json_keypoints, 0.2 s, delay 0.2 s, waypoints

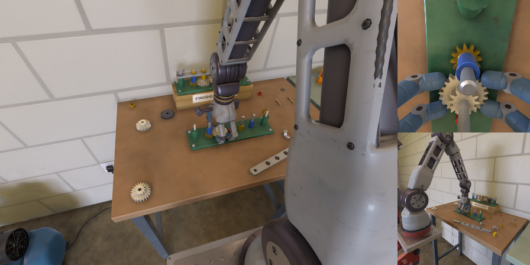R 707 -17 12, 0 0 -100, 100 8 0, 37, tips 18 -26 130, 18 26 130, -18 26 130, -18 -27 130. Base. Head -15 48. Camera 301 169 497, 65 -18 -74, -26 -97 0
{"arm": {"points": [707.0, -16.7, 131.8, 678.8, -19.3, 11.9, 735.1, -14.7, 11.8], "thumb": [18.1, -26.2, 129.9], "index": [18.4, 26.3, 129.6], "middle": [-18.4, 26.1, 129.8], "ring": [-18.4, -26.9, 129.7]}, "base": [0.0, 0.0, 0.000], "head": [-0.265, 0.829]}

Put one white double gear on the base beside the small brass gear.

{"arm": {"points": [706.1, -16.5, 129.8, 686.1, -18.6, 9.7, 727.9, -15.4, 10.0], "thumb": [18.1, -26.3, 129.4], "index": [18.4, 25.3, 129.1], "middle": [-18.4, 25.7, 129.4], "ring": [-18.4, -26.4, 129.2]}, "base": [0.3, 0.3, 0.000], "head": [-0.269, 0.828]}
